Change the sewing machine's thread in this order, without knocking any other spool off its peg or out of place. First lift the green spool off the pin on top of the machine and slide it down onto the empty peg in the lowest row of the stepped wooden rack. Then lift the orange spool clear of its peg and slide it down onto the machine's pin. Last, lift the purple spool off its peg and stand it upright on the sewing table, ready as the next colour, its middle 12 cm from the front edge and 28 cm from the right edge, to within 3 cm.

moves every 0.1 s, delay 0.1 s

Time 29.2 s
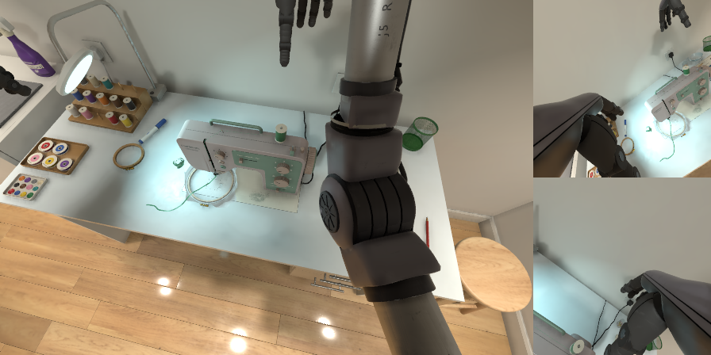C560 R508556350500600500521500598096t515488623i526605624m505606625r484606622l460602603e528568278 L408553302500600500479500402096t515512623i526395624m505394625r484394622l460398603e357534215 E512561

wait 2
Lr501511501l500502501
Lr504542494l505524507
Lr505563467l511553495
Lr503550447l512560467
Lr501522458l507538454
Lr500504480l501510466
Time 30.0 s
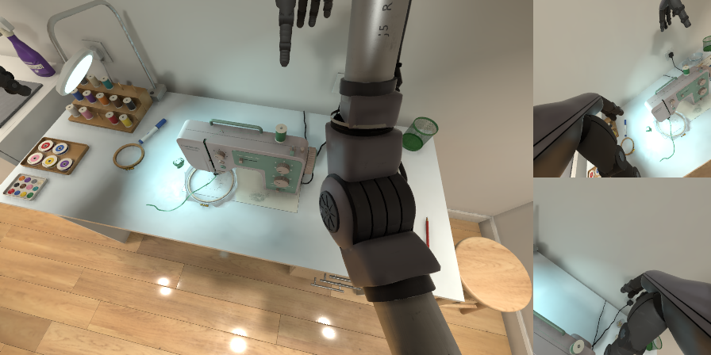C560 R508556350500600500521500598096t515488623i526605624m505606625r484606622l460602603e528568278 L408553302500600500479500402096t515512623i526395624m505394625r489460580l473460586e357534215 E512561

Lr500501493l499498485
Lr500500495l500499494
R500499500 L500499500r500499496
R500496500e500496500 L500496500e500496500
R500491500e500491500 L500491500l500500499e499493501
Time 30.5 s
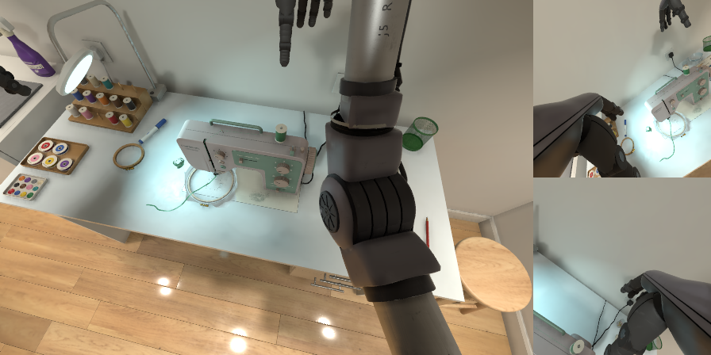C560 R508555350500600500521500598096t515488623i526605624m505606625r484606622l460602603e529568278 L408552302500600500479500402096t515512623i526395624m505394625r489460566l473463560e357533215 E512561

R500486500e500487500 L500487500e499488502
R500483500e500483500 L500483500e500482500
R500480500e500479500 L500479500e503475497
R500475500e501475500 L500475501e507465492
R500475500e501475500 L500475501e507465492
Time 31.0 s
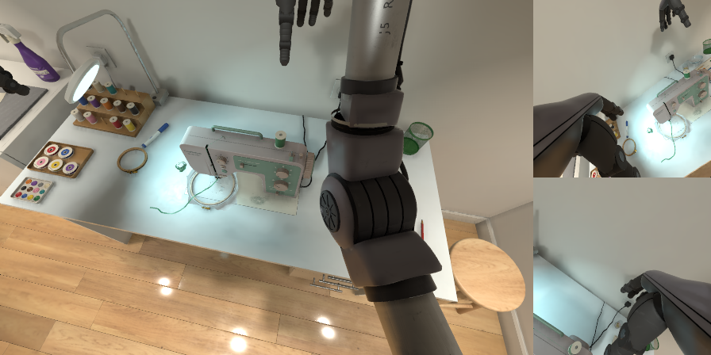C560 R508554350500600500521500598096t515488623i526605624m505606625r484606622l460602603e529567278 L408551302500600500479500402096t515512623i526395624m505394625r489460566l473462560e359531213 E512561

R500478500e501478500 L500478500e503475497
R500481500e500480500 L500480500e500481500
R500481500e500480500 L501480500e500480500
R500479500e500480500 L500480500e500480500
R500481500e500481500 L500481500e499482501
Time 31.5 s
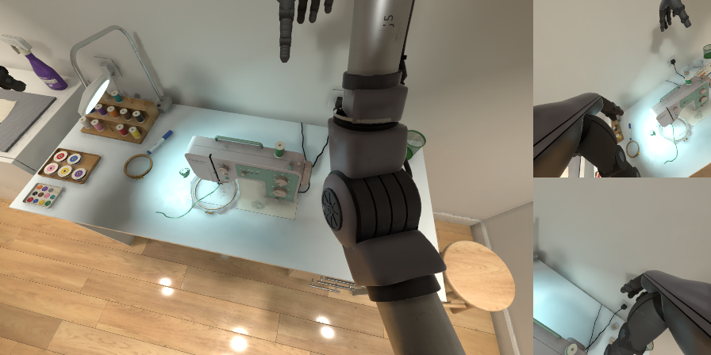C560 R508554350500600500521500598096t515488623i526605624m505606625r484606622l460602603e529566278 L408551302500600500479500402096t515512623i526395624m505394625r489460566l473462560e360529212 E512561

R500482500e500482500 L500482500e498484502
R500480500e500480500 L500480500e500479499
R500479500e500479500 L500479500e501479499
R500480500e500480500 L500480500e499481501
R500482500e500481500 L500481500e498484503
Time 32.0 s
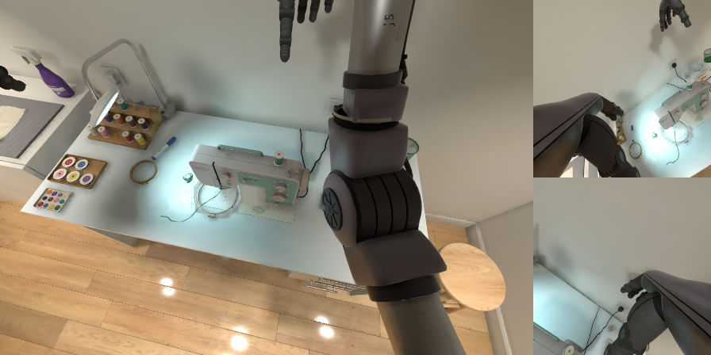C560 R509554350500600500521500598096t515488623i526605624m505606625r484606622l460602603e529566278 L408551302500600500479500402096t515512623i526395624m505394625r489460566l473462560e360529212 E512561

R500480500e500480500 L500480500e500479500
R500480500e500480500 L500480500e500479500
R500478500e500478500 L500479500e501477499
R500480500e500480500 L500480500e500480500
R500481500e500482500 L500481500e499483501
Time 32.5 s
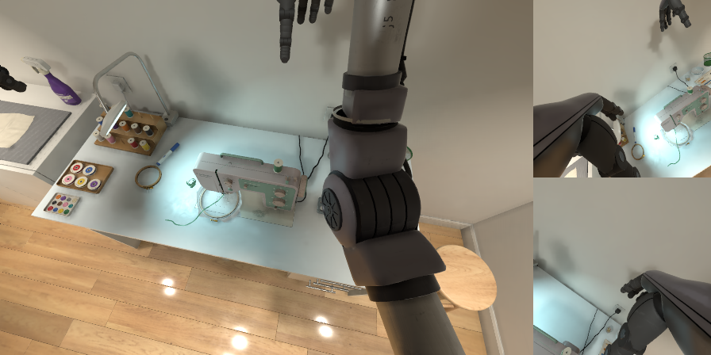C560 R508553350500600500521500598096t515488623i526605624m505606625r484606622l460602603e529565278 L408551302500600500479500402096t515512623i526395624m505394625r489460566l473462560e360528212 E512561

R500481500e500480500 L500480500e499481501
R500480500e500479500 L500480500e500479500
R500480500e500479500 L500480500e501479499
R500480500e500480500 L500480500e500480500
R500480500e500480500 L500480500e500480500
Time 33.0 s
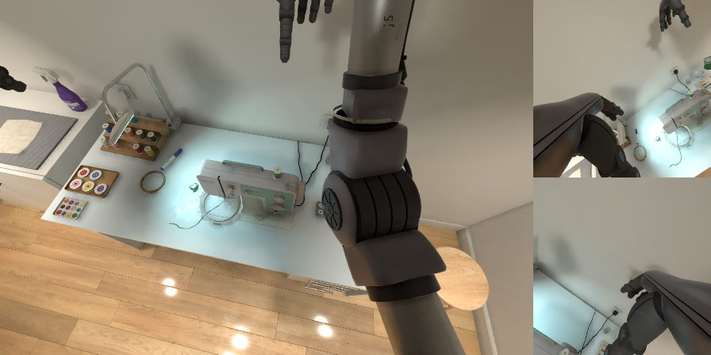C560 R508554350500600500521500598096t515488623i526605624m505606625r484606622l460602603e529565278 L408551302500600500479500402096t515512623i526395624m505394625r489460566l473462560e360528212 E512561

R500481500e500482500 L500481500e498483502
R500480500e500480500 L500480500e499481501
R500480500e500480500 L500480500e499480501
R500480500e500480500 L500480500e499482502
R500483500e499483500 L500483500e494491507
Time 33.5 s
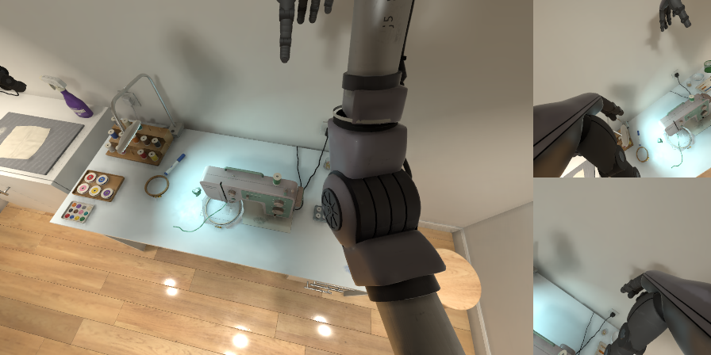C560 R509554350500600500521500598096t515488623i526605624m505606625r484606622l460602603e529567278 L408551302500600500479500402096t515512623i526395624m505394625r489460566l473462560e359530213 E512561

R500488500e498488500 L500488500e492498510
R500492500e499493500 L501493500e495498506
L500496500e499497501
hold
hold
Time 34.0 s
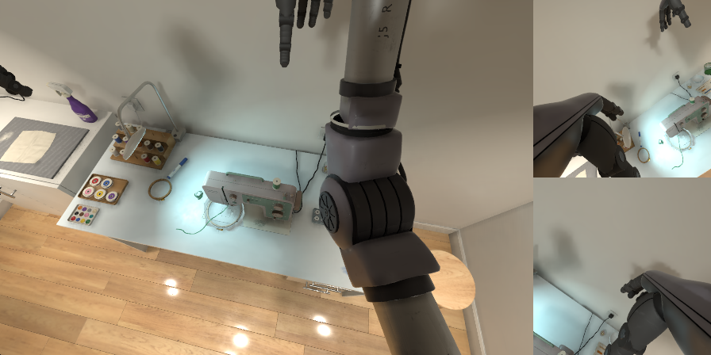C560 R509556350500600500521500598096t515488623i526605624m505606625r484606622l460602603e528569278 L408553302500600500479500402096t515512623i526395624m505394625r489460566l473462560e357535216 E512561

hold
hold
hold
B504497493
B512492478
B522484461
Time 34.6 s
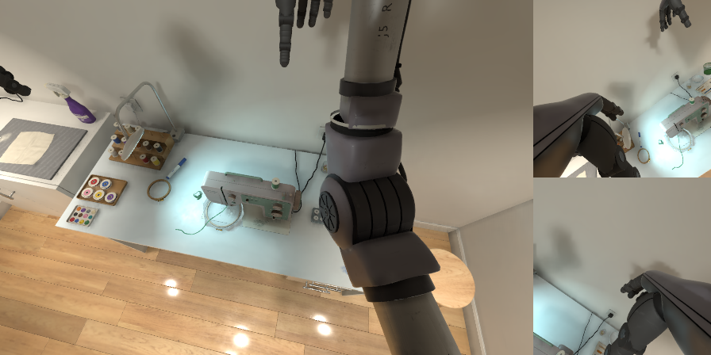C561 R508556349500600500521500598096t515488623i526605624m505606625r484606622l460602603e528569278 L408553302500600500479500402096t515512623i526395624m505394625r489460566l473462560e357534216 E512561

B530478448
B536474438
B537473434
B536474436
B532476443
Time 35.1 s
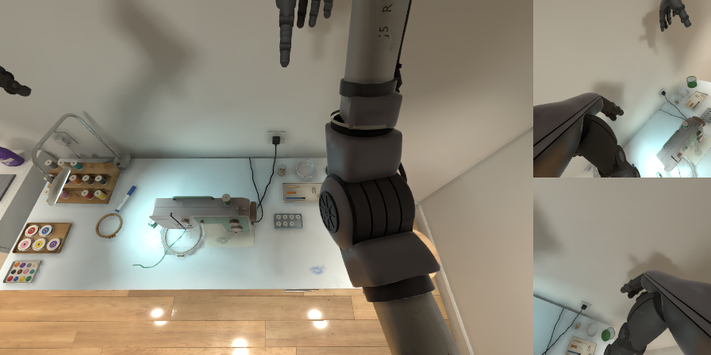C560 R509556350500600500521500598096t515488623i526605624m505606625r484606622l460602603e528569278 L408553302500600500479500402096t515512623i526395624m505394625r489460566l473462560e357534215 E512561

B525482456
B516489471
B507495487
hold
hold
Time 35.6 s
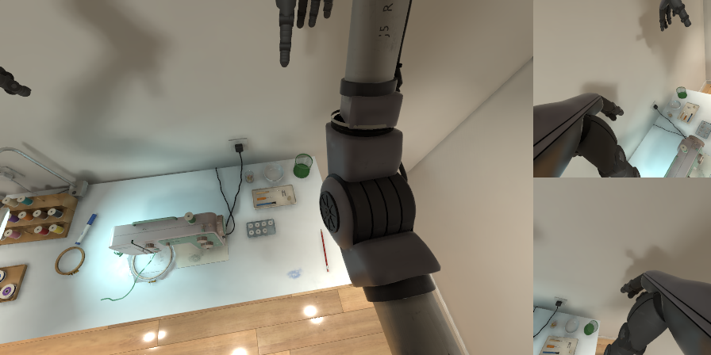C560 R508556350500600500521500598096t515488623i526605624m505606625r484606622l460602603e529569278 L408553302500600500479500402096t515512623i526395624m505394625r489460566l473462560e357534215 E512561

hold
hold
hold
L500501500
L500503502499500500500
L500508505498499500500
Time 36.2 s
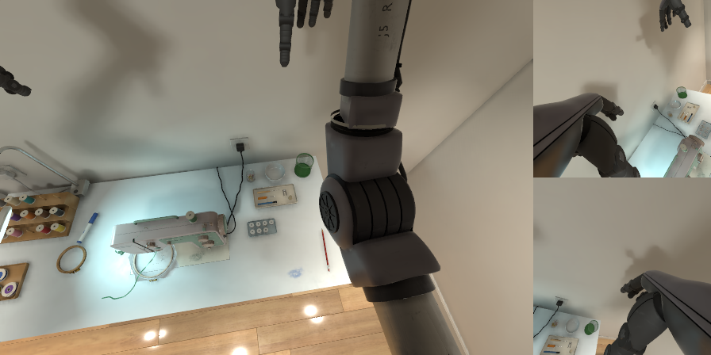C560 R509556350500600500521500598096t515488623i526605624m505606625r484606622l460602603e528569278 L408553302500600500479500402096t515512623i526395624m505394625r489460566l473462560e357534216 E512561

L499514509497498499500
L500521513496497499500
L500527515495496499500
L500534516494495499500
L500540518493495498500
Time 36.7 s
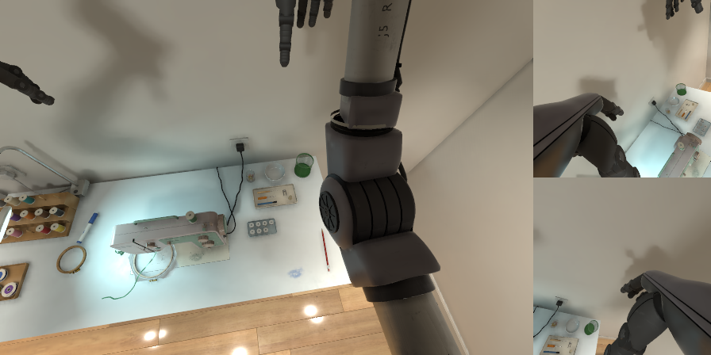C560 R508556350500600500521500598096t515488623i526605624m505606625r484606622l460602603e528569278 L408566309503600491485492401096t515512623i526395624m505394625r489460566l473462560e354544228 E512561

L501547518492493498500
L502555517491491498500
L502561514491490498500e500548527
L503566511491488497500e502562525
L506568507492488497500e504563517
